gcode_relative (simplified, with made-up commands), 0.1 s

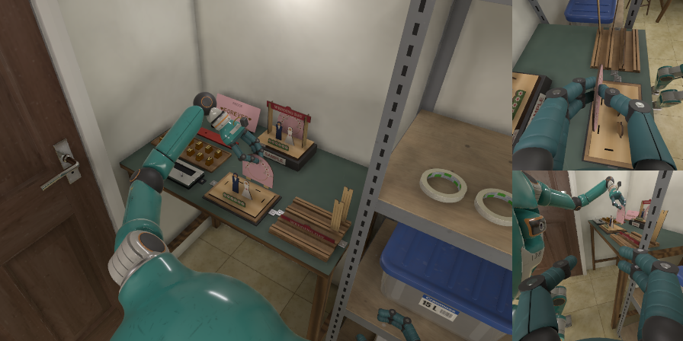R 299 -238 112, 26 96 -9, 97 -26 3, 60, tips 0 -39 145, 12 38 146, -12 38 146. L 608 278 152, 11 -74 -67, -99 -8 -7, 0, tips 0 7 145, 12 -7 147, -12 -7 146. Base. Camera -193 -252 951, 62 41 -66, 55 -83 0

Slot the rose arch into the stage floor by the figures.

T1 G91 G1 X0.0 Y0.0 Z0.0 A0.0 B0.0 C0.0 S60.6
T2 G91 G1 X-1.3 Y7.5 Z-1.1
